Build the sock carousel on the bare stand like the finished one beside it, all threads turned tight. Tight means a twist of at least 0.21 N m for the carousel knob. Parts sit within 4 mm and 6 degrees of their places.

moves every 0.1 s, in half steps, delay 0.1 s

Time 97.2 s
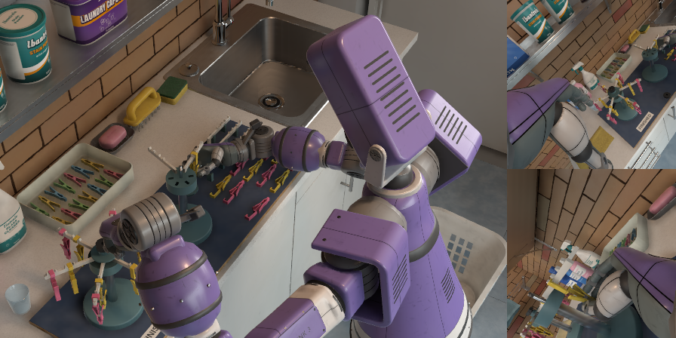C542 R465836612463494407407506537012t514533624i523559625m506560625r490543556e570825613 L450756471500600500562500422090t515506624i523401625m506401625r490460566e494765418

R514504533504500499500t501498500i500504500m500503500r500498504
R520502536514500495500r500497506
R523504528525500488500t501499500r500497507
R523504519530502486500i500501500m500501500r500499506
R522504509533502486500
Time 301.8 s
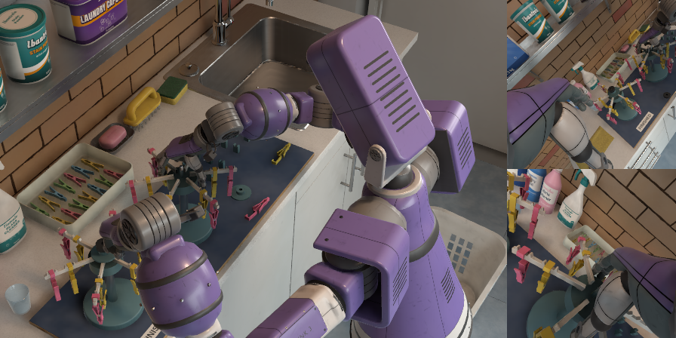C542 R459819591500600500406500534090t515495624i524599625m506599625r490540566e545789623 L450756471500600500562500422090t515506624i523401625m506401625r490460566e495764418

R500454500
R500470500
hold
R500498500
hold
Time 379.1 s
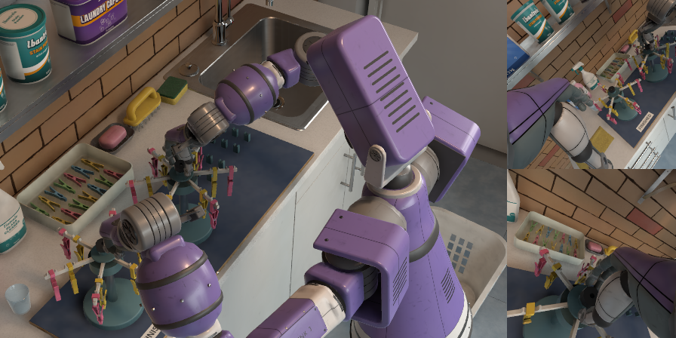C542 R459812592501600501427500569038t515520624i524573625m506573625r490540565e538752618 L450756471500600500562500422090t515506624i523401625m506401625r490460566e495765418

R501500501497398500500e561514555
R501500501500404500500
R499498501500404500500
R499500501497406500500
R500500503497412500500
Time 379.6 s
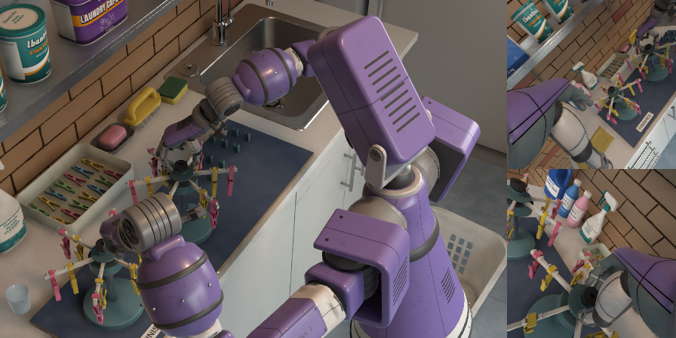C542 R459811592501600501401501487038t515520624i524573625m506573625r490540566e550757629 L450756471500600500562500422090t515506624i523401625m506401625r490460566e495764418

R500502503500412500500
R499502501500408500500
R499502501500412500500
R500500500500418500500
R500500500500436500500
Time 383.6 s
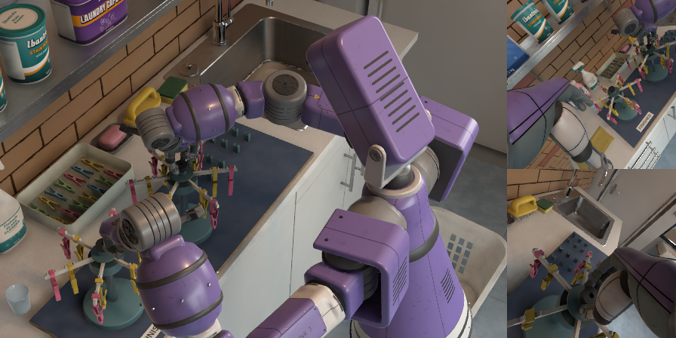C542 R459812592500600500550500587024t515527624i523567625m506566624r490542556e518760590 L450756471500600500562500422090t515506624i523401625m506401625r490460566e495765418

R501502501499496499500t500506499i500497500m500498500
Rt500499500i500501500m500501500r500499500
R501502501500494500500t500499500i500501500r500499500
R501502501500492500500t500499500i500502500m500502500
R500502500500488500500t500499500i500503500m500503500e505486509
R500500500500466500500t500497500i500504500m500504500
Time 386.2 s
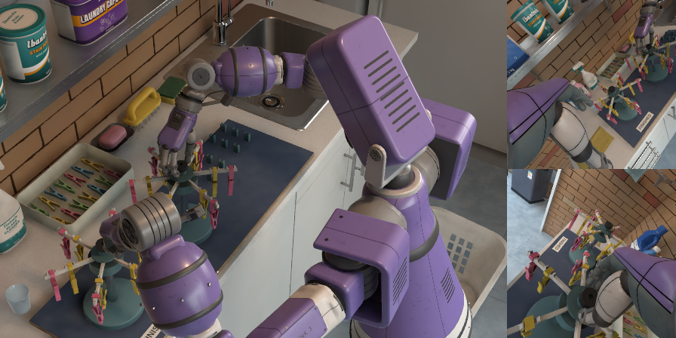C542 R459812592500600500447500415038t515521624i524573625m506573625r490540566e541768623 L450756471500600500562500422090t515506624i523401625m506401625r490460566e495764418

hold
hold
hold
R499500501500502500500t500503500i500498500m500497500
R499500501500504500500t500505500i500496500m500495500
R500500503500504500500m500495500
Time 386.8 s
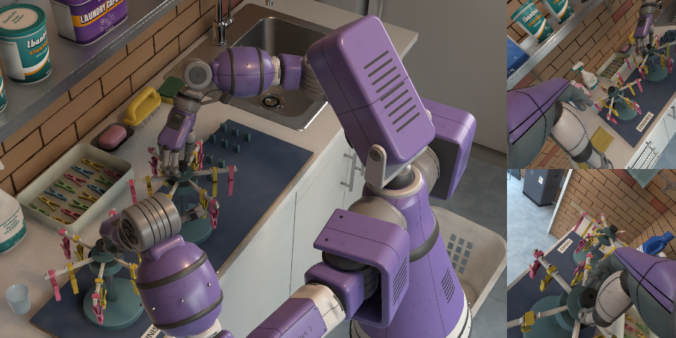C542 R459812592500600500450500413035t515522624i524572625m506572626r490540566e540769623 L450756471500600500562500422090t515506624i523401625m506401625r490460566e495764418

R499500501500504500500t500504500i500496500m500495500
R500500500500506500500t500499500i500496500m500495500
R499500499500512500500i500496500m500495500e510490507
R500500500500534500500t500501500i500501500m500499500
R501502501500560500500t501510498i500499499m500497498r500500499
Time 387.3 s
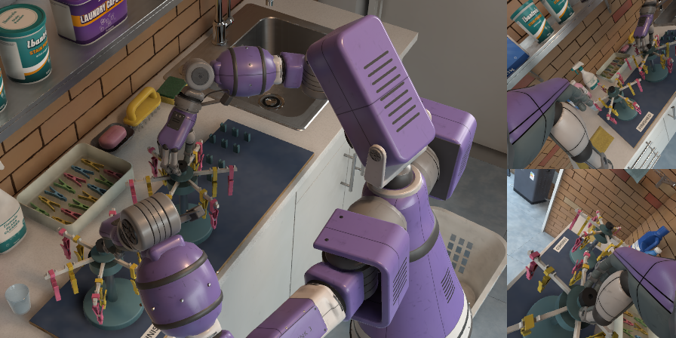C542 R458812592500600500439501421028t515523624i524566625m506565626r490540566e543767625 L450756471500600500562500422090t515506624i523401625m506401625r490460566e495764418

R501500501500578500500t502517496i499496499m500495497r500500497
R501500499500584500500t503520495i499492498m500491496e533456518
R500500497500586500500t503518495r500500497
R500502497500588500500i499491498m500491497r500500497
R500502497500592500500e492480491
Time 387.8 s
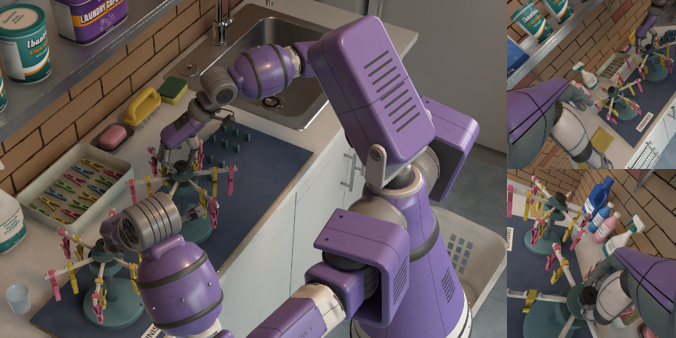C542 R459812592501600501402501482024t513527624i524566625m507566625r490541562e550757628 L450756471500600500562500422090t515506624i523401625m506401625r490460566e495764418

R499502499500596500500t504517495r500500497
R499502499500600500500r500500497
R499502499500604500500
R497502497500604500500t505518495m499491497r500501497e437488444
R497502497501604499500
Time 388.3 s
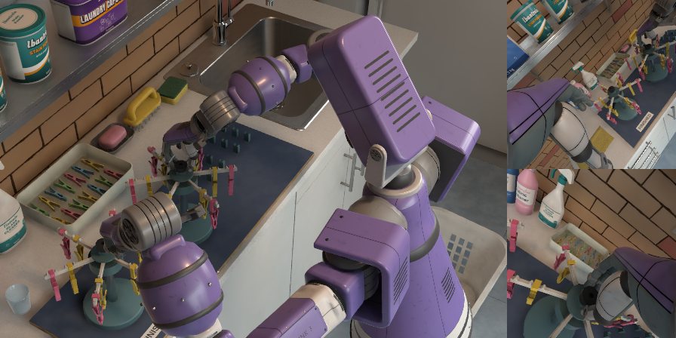C542 R459812592500600499424501565024t513526624i524566625m507565625r490541558e540754620 L450756471500600500562500422090t515506624i523401625m506401625r490460566e495764418

R499502499501604499500e432490426
R499502499501604499500t506519495i498493498r500501499
R499502499501602499500e438508421
R497502500501602499500
R497502500500596500500
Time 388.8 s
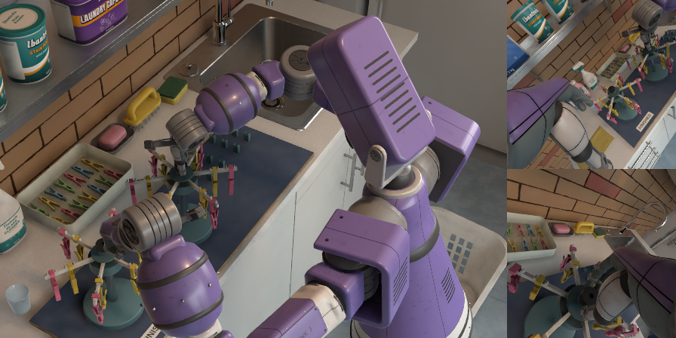C542 R459812592500600500496500600024t513526624i523566625m506565625r490542556e527754605 L450756471500600500562500422090t515506624i523401625m506401625r490460566e495765418

R499502499499588499500
R499502499499568499500
R499502499499534499500
Rt507518495r500501500
R500502500
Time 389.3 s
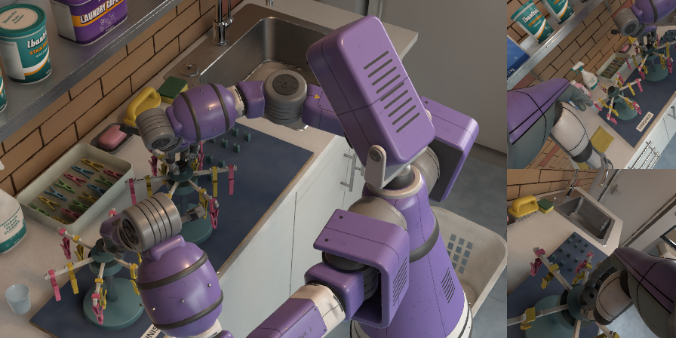C542 R459812592499600500549500587024t514527624i523566625m506565625r490543556e518760590 L450756471500600500562500422090t515506624i523401625m506401625r490460566e495765418

hold
hold
hold
R499502501499498499500t504514497i499494499m500493498
Rt501505499i500498499m500498499
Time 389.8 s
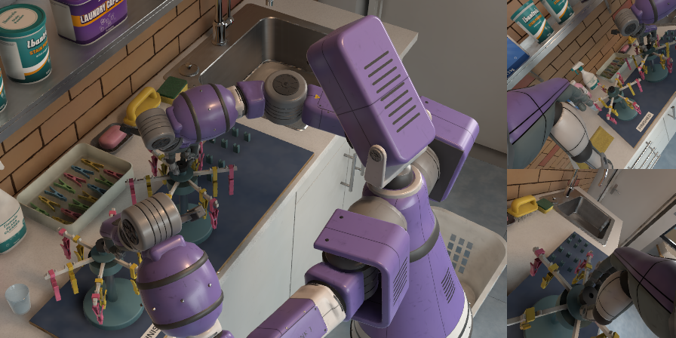C542 R459812592499600500549500587025t515526624i523566625m506565625r490543556e518760591 L450756471500600500562500422090t515506624i523401625m506401625r490460566e495765418

R499502501499496499500t500499500i500501500m500501500
R497502500499496499500t500499500i500501500m500501500
R497502500499494499500t501498500i500502500m500502500
R499502499499488499500t501498500i500503500m500502500
R501500499500466500500t501495500i500505500m500506500r500499501e516478526
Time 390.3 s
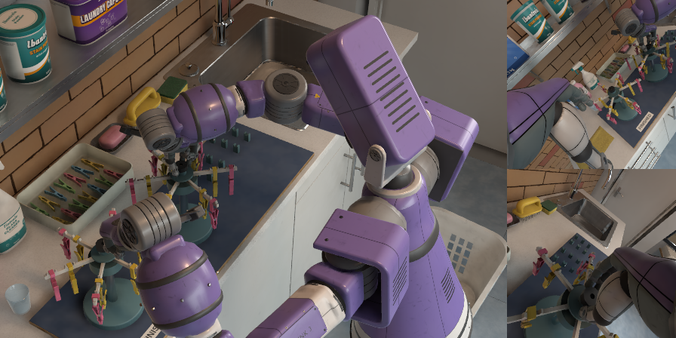C542 R458812592500600500544500590030t515524624i523569625m505568626r490543556e518759592 L450756471500600500562500422090t515506624i523401625m506401625r490460566e495765418

R501500499500440500500t500497500m501507499r500499505
R503500500499418499500m501505499r500497507e537464561
R500504500499406499500m501501500r500498507
R500498500499400499500r500499505
R501498499500400500500r500500503
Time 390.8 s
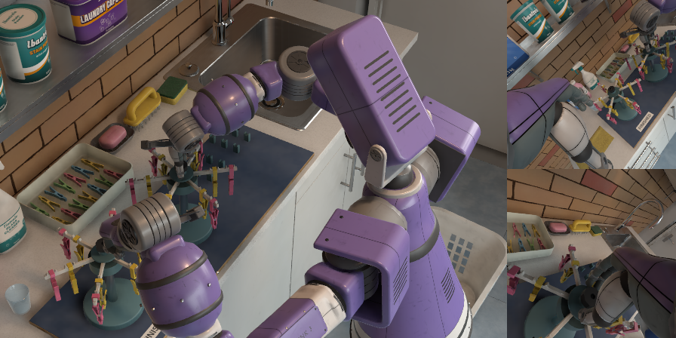C542 R458812592500600500474500597038t515521624i523573625m507574625r490540564e528752607 L450756471500600500562500422090t515506624i523401625m506401625r490460566e495764418

R501498499500398500500
R501500499500400500500r500500501
R500500500499398499500
R500500500499400499500e560514553
R500500500497400500500
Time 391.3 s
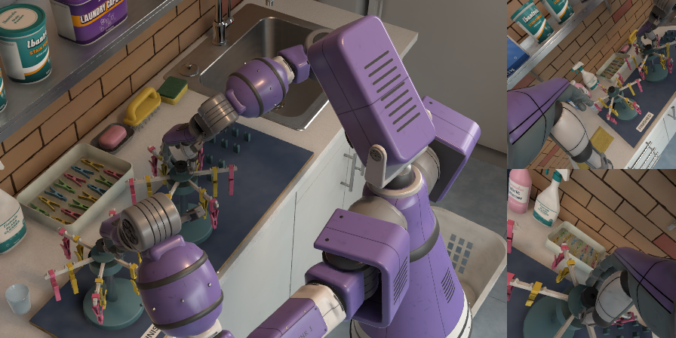C542 R459812592501600501407501538038t515520624i523573625m507574625r490540566e544754624 L450756471500600500562500422090t515506624i523401625m506401625r490460566e495764418

R501500501497402500500
R500502503499404501500
R499500501499410501500
R499500501500410500500
R499500501500410500500
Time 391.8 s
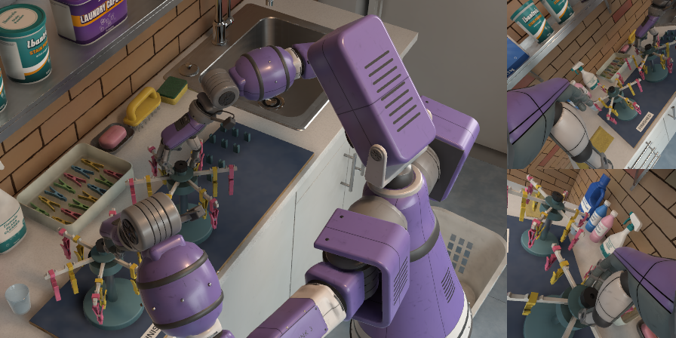C542 R459812592500600501410501456038t515520624i523573625m507574625r490540566e549762629 L450756471500600500562500422090t515506624i523401625m506401625r490460566e495764418

R500500500500410500500
R501502499500416500500
R501500499500440500500
R500500500500470500500
hold
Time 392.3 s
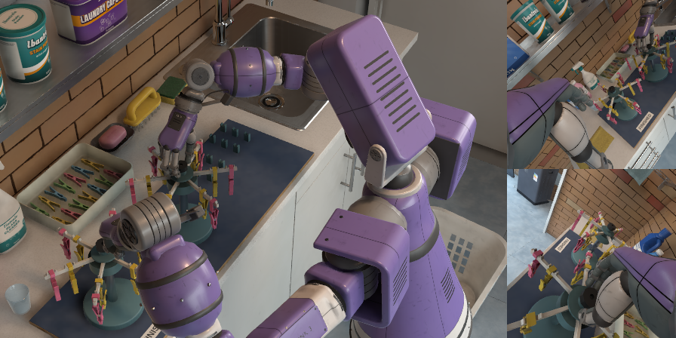C542 R459812592500600500450500413038t515521624i523573625m507574625r490540566e541769623 L450756471500600500562500422090t515506624i523401625m506401625r490460566e495764418

hold
hold
Rt500505500i500496500m500495500
R500500500500502500500
R500500500500504500500i501496500m500495500
R501500501500506500500t500504500i500496500m500494500
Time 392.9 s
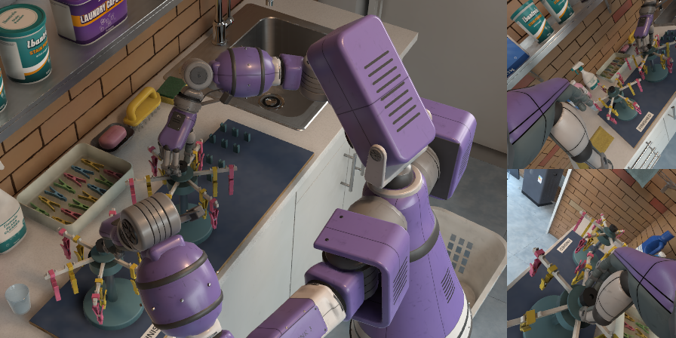C542 R459812592500600500449500414030t515525624i523569625m507569625r490540566e541769623 L450756471500600500562500422090t515506624i523401625m506401625r490460566e495764418

R500500500500506500500t500501500i500496500
R500500500500510500500t500499500i500496500m500499499
R500500500500528500500i500495500
R501500501500550500500t501508498i500499499m499495498e532482525
R500502503500566500500t502515497i499496499m499492498r500500497
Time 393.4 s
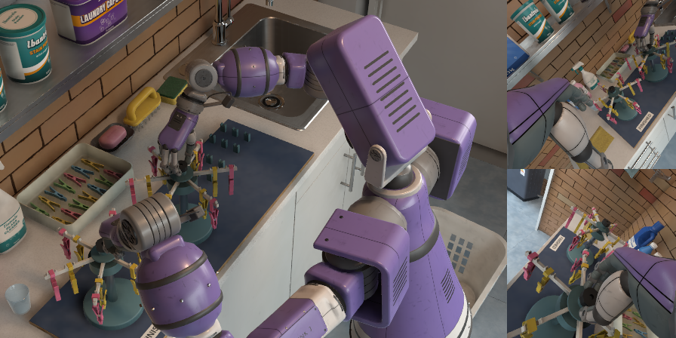C542 R459812592500600500432501426027t514524624i524565625m507567625r490540566e545767626 L450756471500600500562500422090t515506624i523401625m506401625r490460566e495764418

R500502503500576500500t502516497i499495498m499491498
R500502500500580500500t501515496i499492498m500491497r500500497
R500502500500580500500t501516495i498491497m500490496r500500497
R500502500500574500500t501517495i498491497m500489496e503462497
R500502503499562501500r500500497
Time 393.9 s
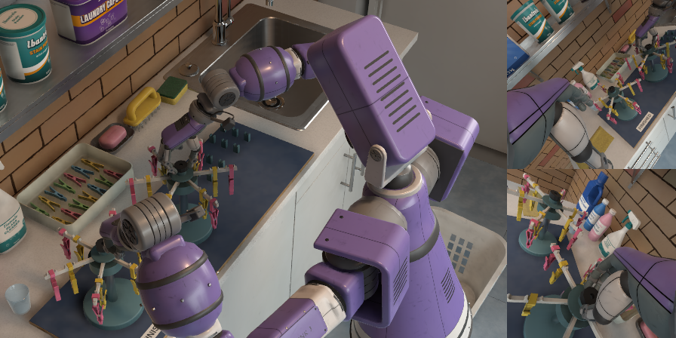C542 R459812592501600501401501485024t515527624i524565625m506566625r490541561e550758629 L450756471500600500562500422090t515506624i523401625m506401625r490460566e495764418

R500502503499538501500r500500497
R501502501500514500500
Rr500501497
hold
hold
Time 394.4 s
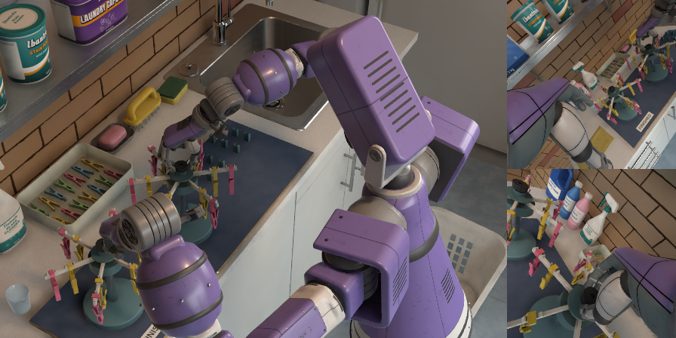C542 R459812592500600501400500502024t515527624i524565625m506566625r490541557e549757628 L450756471500600500562500422090t515506624i523401625m506401625r490460566e495765418

Rt501514496i499493498m500491497r500501499
R500502503499498499500t500506499i500497499m500496499r500501500
R501502501499496499500t500499500i500501500m500501500r500500501
R501502501500494500500t500499500r500499501
R500502500500494500500t500498500i499502500m500502500
R500502500500490500500t500498500i500502500m500502500
